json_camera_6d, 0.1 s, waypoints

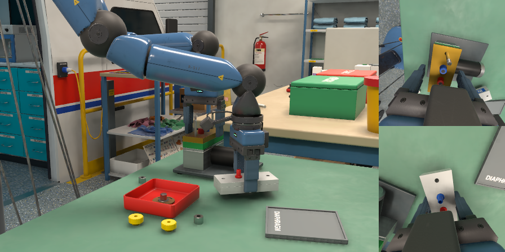R 125 123 957, 0 98 20, 20 20 -96, 58. L 39 11 1147, 0 98 20, 89 9 -45, 80. Base. Camera 347, 0 -98 -20
{"right": {"position": [0.125, 0.123, 0.957], "rotation": [0.979, -0.044, 0.199, 0.204, 0.200, -0.958], "gripper": 0.058}, "left": {"position": [0.039, 0.011, 1.147], "rotation": [0.463, -0.181, 0.868, 0.887, 0.093, -0.453], "gripper": 0.080}, "base": [0.000, 0.000, 0.000]}

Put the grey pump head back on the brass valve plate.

{"right": {"position": [0.109, 0.057, 0.982], "rotation": [0.936, -0.073, 0.345, 0.353, 0.192, -0.916], "gripper": 0.047}, "left": {"position": [0.024, -0.051, 1.161], "rotation": [0.540, -0.172, 0.824, 0.842, 0.109, -0.528], "gripper": 0.080}, "base": [0.000, 0.000, 0.000]}
